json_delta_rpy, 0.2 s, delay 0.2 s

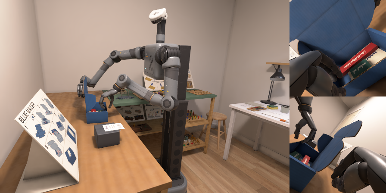R 610 -183 118, 7 59 -80, 12 79 60, 0, tips 17 40 123, 24 52 125, 6 50 124, -13 51 121. L 446 53 95, 7 0 -100, -100 0 -7, 22, tips 16 -27 123, 25 -66 125, 6 -66 124, -14 -66 121. Base. Camera 521 1146 452, -29 -92 -25, -95 29 4

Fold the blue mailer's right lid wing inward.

{}
